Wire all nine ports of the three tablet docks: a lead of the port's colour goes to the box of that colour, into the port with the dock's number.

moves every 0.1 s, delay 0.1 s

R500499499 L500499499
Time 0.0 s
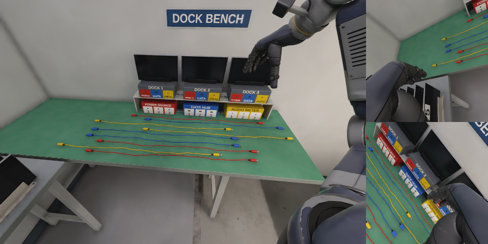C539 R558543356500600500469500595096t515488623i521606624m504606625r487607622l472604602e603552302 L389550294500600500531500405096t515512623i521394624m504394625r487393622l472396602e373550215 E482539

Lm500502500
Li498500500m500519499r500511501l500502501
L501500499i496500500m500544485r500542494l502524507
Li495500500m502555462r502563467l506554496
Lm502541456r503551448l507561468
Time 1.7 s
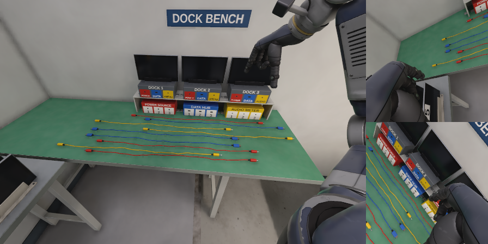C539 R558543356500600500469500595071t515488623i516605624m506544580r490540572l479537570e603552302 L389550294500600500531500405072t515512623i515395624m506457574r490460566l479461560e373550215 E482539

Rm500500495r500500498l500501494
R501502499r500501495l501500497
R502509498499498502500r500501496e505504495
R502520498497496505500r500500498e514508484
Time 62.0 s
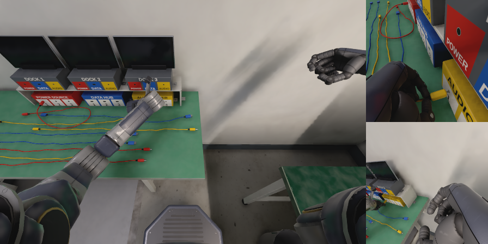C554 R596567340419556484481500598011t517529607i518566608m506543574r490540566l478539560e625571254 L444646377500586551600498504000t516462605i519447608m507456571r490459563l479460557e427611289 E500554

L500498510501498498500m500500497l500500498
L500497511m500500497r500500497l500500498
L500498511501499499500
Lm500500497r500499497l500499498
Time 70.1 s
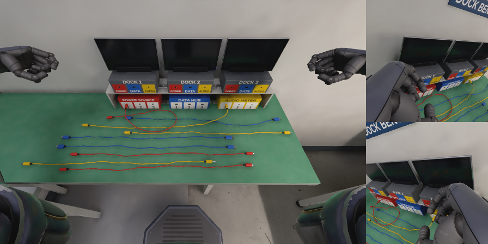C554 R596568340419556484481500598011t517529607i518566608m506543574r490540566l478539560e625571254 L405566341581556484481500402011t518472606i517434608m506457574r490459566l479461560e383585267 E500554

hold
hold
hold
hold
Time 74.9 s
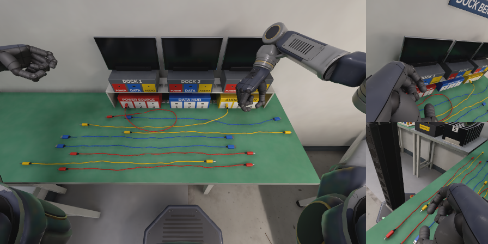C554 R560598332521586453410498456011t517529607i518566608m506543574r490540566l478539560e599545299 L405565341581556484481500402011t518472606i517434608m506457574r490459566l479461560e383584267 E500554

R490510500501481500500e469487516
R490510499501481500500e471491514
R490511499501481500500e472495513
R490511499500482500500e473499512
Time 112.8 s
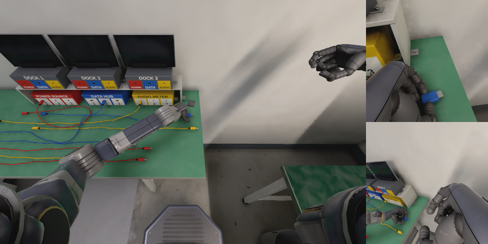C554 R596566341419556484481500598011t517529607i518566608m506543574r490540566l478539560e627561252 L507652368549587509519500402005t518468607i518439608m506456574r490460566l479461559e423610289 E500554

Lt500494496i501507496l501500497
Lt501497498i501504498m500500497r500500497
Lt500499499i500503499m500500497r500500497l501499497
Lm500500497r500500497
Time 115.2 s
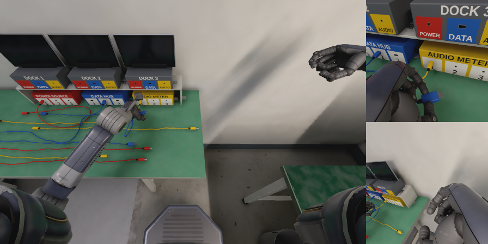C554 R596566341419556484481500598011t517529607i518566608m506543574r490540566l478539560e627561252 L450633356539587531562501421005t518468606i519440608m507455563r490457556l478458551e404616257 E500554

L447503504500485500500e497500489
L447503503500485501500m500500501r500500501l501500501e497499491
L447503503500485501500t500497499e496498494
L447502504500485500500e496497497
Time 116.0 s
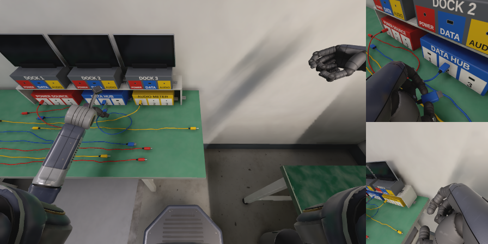C554 R596566341419556484481500598011t517529607i518566608m506543574r490540566l478539560e627561252 L404636360521587545590501457005t518468607i518440608m507455564r490457557l479458551e401614251 E500554

L452504507500485500500e494492512
L463506513500485501500
L476508519500485501500t500496498i501507497
L488510523500487501500t500495497i501507496m500500499r500500499
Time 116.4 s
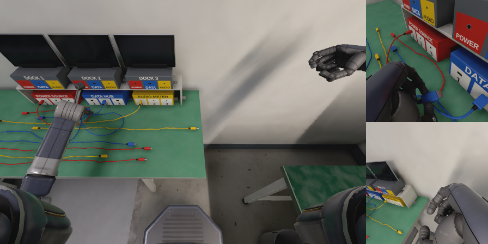C554 R597566341419556484481500598011t517529607i518566608m506543574r490540566l478539560e627561252 L383638364510587549598501478005t518468607i518440608m507455564r490457557l479458551e398611256 E500554

L496510524501489501500t500494497i502508496
L500508522501490501500t500493496i502509495
L501506517500492500500t500492496i502510494l500500499
L500503509500496500500t500495498i501507496
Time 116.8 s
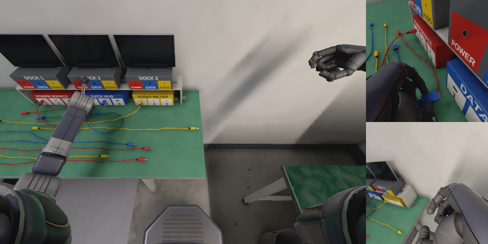C554 R596566341419556484481500598011t517529607i518566608m506543574r490540566l478539560e627561252 L380642373501587550600502494005t518468606i518440608m507455563r490457556l479458551e401608269 E500554

L500501502t500497499i501505498
hold
Li501505497l500500501
Lm500500501r500500501
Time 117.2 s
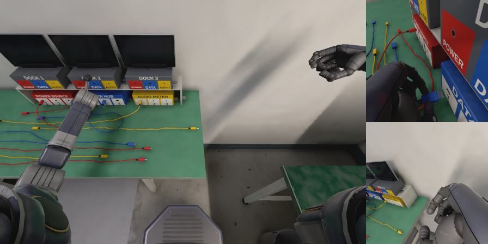C554 R597566341419556484481500598011t517529607i518566608m506543574r490540566l478539560e627561251 L380643377498587550600502500005t518468607i519440608m507455563r490457556l478458551e402607273 E500554

hold
L499500502500498500500e499495506
L498500505499497500500
L499500506499498500500
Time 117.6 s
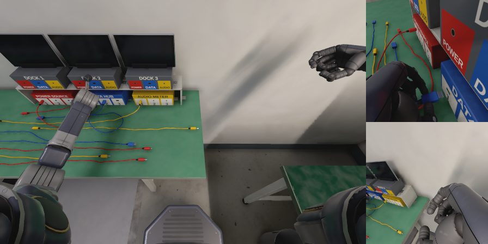C554 R596566341419556484481500598011t517529607i518566608m506543574r490540566l478539560e627561252 L380643378498587550600502501005t518468607i519440608m507455564r490458557l478458552e401606274 E500554

L499500506
L500499505
L500499504
L500499502
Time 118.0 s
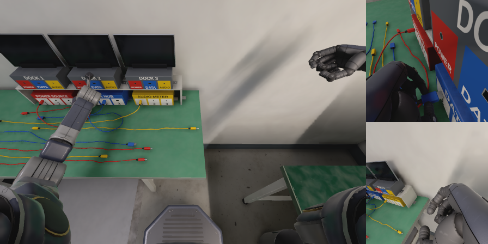C554 R597566341419556484481500598011t517529607i518566608m506543574r490540566l478539560e627561251 L379644380497587549600502502005t518468607i519440608m507455564r490458557l478458552e402604277 E500554

hold
Lt501496498i501506497
Lt501495497i501507496m500500499r499499499
Lt501494497i501508496
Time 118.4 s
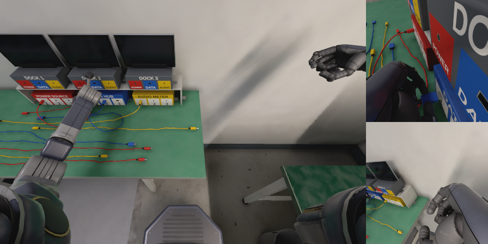C554 R597566341419556484481500598011t517529607i518566608m506543574r490540566l478539560e627561252 L379643381497587549600502502005t517468607i519440608m507455564r490458557l478458552e402604278 E500554

Lt501491496i502511494
Lt502483491i504517489m500500501r500500501
L499500500500499500500t503479488i505521486
L500500501t503478487r501500500
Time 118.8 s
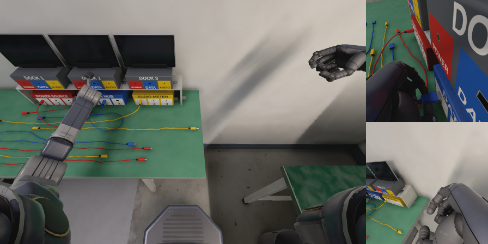C554 R596566341419556484481500598011t517529607i518566608m506543574r490540566l478539560e627561252 L379643381497587549600502502005t517468606i518440608m507455563r489457556l478458551e402604278 E500554

L500499503i505522485m500500499r500500499
L500499504
L501499505l500500499
L502499505
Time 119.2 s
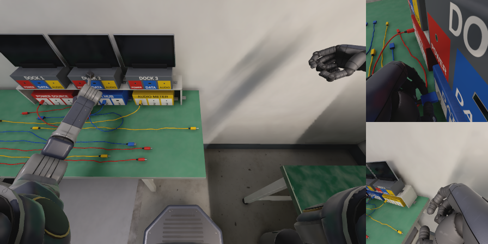C554 R596566341419556484481500598011t517529607i518566608m506543574r490540566l478539560e627561252 L379643382496587549600502503005t517468607i518440608m507455563r490457556l478458552e403603279 E500554

L502498506501500499500
L502498505501500497500
L501499504500500497500
L501499503500500501500
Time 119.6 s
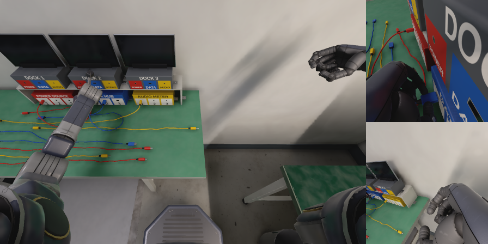C554 R597566341419556484481500598011t517529607i518566608m506543574r490540566l478539560e627561252 L380643383498587549600500504005t517468607i518440608m507455563r490457556l478458551e403603281 E500554

L502499503500501506500
L502499503500501503500
L502499503501501499500
L501499503501501498500
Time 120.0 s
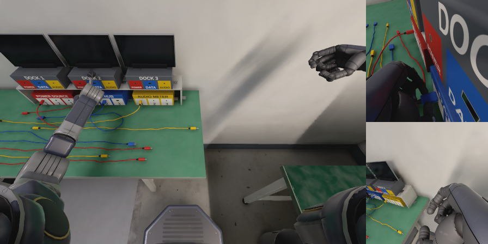C554 R597566341419556484481500598011t517529607i518566608m506543574r490540566l478539560e627561252 L380643383495587549600503504005t517467607i518440608m507455563r490457556l478458551e404603281 E500554

hold
hold
L500500500500500500500
hold
hold
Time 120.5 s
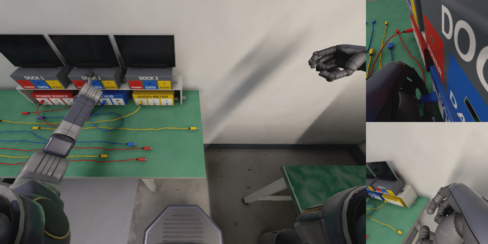C554 R597566341419556484481500598011t517529607i518566608m506543574r490540566l478539560e627561252 L380644383497587549600502504005t517468607i518440608m507455563r490457556l478458551e403603280 E500554

hold
L500500499
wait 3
Lt503479488i504521486
Lt501489495i502511494
Lt500501500i499500500
Lt500502500i500498500
Lt500502500i500498500
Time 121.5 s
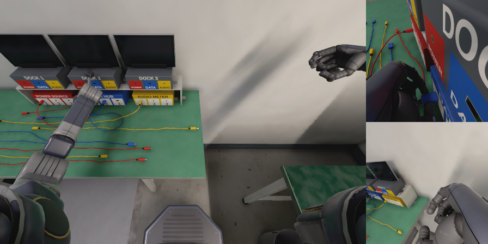C554 R597566341419556484481500598011t517529607i518566608m506543574r490540566l478539560e627561252 L379644383497587549600502504005t517468607i518440608m507455563r490457556l478458551e403603280 E500554

Lt500502500
L499499499
Lt500499500
Lt500499500
L500499497i500499500m500501502r500501502l500501501
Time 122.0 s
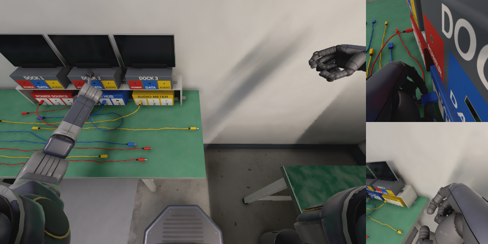C554 R597566341419556484481500598011t517529607i518566608m506543574r490540566l478539560e627561251 L379644383497587549600502504008t517470607i518438608m507455563r490457556l478458551e403603280 E500554

L501498494m500501504r500502503l501501503
L501497489
L500494486r500500502
L500488481500502500500l500500501
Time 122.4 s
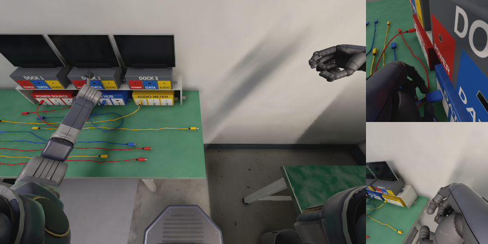C554 R597566341419556484481500598011t517529607i518566608m506543574r490540566l478539560e627561251 L380643380497587549600502504008t517469607i518437608m507456566r490459559l478459553e403604278 E500554

L499480476500505500500m500500504r500500502l500500502
L498476471500510499500m500500505r500500503e488506469
L498476467500515499500m500500506r500499503e487507462
L504480467500518500500r500500503l500500502e491508461
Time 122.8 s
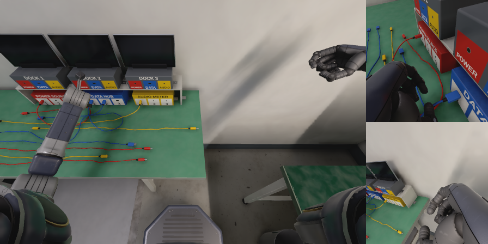C554 R596566341419556484481500598011t517529607i518566608m506543574r490540566l478539560e627561251 L380634369502587549600501493007t517469607i518437608m507456571r490459562l478460555e399608267 E500554

L511483472500519500500
L523488479500519499500m500500501r500500502
L536494485500519499500r500500502l500500502
L545498491500519500500r500501501e505506487
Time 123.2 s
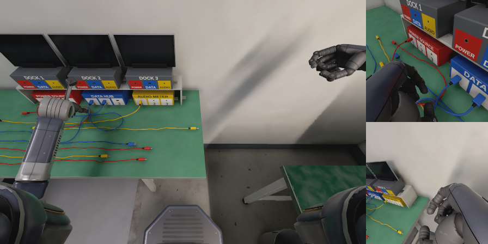C554 R597565341419556484481500598011t517529607i518566608m506543574r490540566l478539560e627561252 L386628359514587547595501469008t517469607i518437608m507456573r490459564l478460557e397611252 E500554

L550501494500518500500r500501501l501500501e504504492
L552502495500518499500l501501501e505504496
L552502495499518499500e505504499
L552501495500518499500e504503502
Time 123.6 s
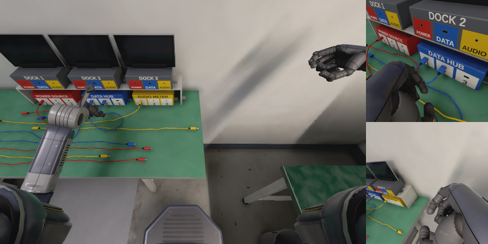C554 R596566341419556484481500598011t517529607i518566608m506543574r490540566l478539560e627561252 L410628355529587540581501441007t517469607i518437608m507456574r490459566l478460559e400614247 E500554

L553502496500518499500e503502504
L553502496500518500500e502501507
L553501496500518500500e502500509
L552501495500518499500e502499512
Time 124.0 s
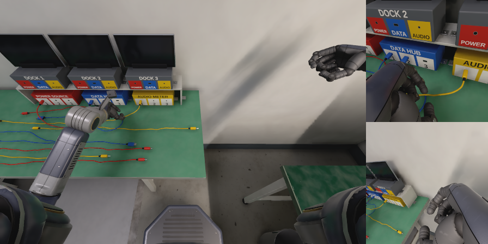C554 R596566341419556484481500598011t517529607i518566608m506543574r490540566l478539560e627561252 L434629353538587531561501421007t517469607i518437608m507456574r490459566l479461559e401615249 E500554

L553502495500518499500e501498515
L552502496500518499500e501498519
L553501496500518499500e502497522
L553502496500517499500e504496524
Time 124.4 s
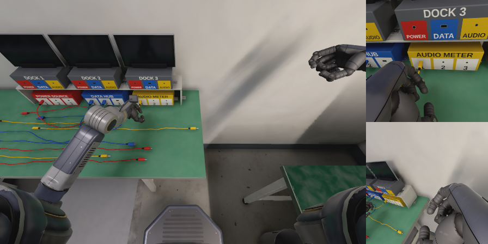C554 R596566341419556484481500598011t517529607i518566608m506543574r490540566l478539560e627561252 L458629351546587519538500407007t517469607i518437608m507456574r490459566l479461559e402615255 E500554

L552504496500517500500e507496525
L552507496500515500500e510498525
L551510496500513499500e513499525
L549513496501511499500e516501523
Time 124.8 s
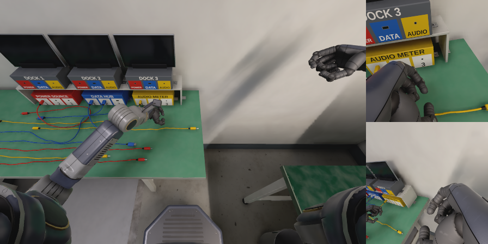C554 R596566341419556484481500598011t517529607i518566608m506543574r490540566l478539560e627561252 L482632349549587507514500401007t517469607i518437608m507456574r490459566l479461559e405613266 E500554

L545515497501509500500e518502520
L537514497500507500500e517502516
L527510497500505499500e513501511
L515506498
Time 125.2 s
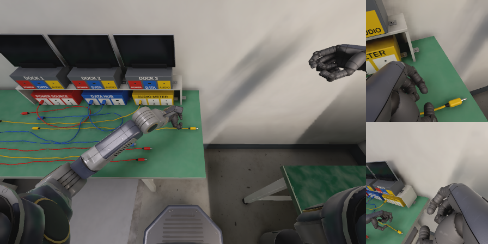C554 R596566341419556484481500598011t517529607i518566608m506543574r490540566l478539560e627561252 L500639348550587500501500400007t517469607i518437608m507456574r490459566l479461559e412614275 E500554

hold
hold
hold
hold
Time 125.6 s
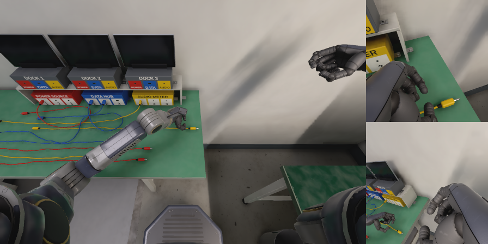C554 R596566341419556484481500598011t517529607i518566608m506543574r490540566l478539560e627561252 L503640348550586500500500400007t517469607i518437608m507456574r490459566l479461559e414614276 E500554

L506507499500501500500
L513515499
L517521499
L517522499
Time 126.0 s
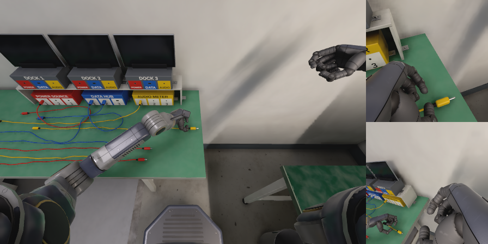C554 R596566341419556484481500598011t517529607i518566608m506543574r490540566l478539560e627561252 L507644348550587499499500400007t517469607i518437608m507456574r490459566l479461559e416615277 E500554

L512518499
L506513498e505502501
L502506499
hold
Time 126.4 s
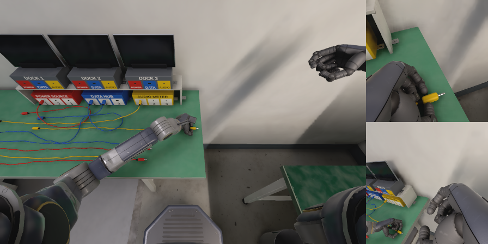C554 R596566341419556484481500598011t517529607i518566608m506543574r490540566l478539560e627561252 L511651348550587499499500400007t517469607i518437608m507456574r490459566l479461559e420617277 E500554

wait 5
L499499499
hold
hold
Lt500495500i500505500
hold
Li500506500
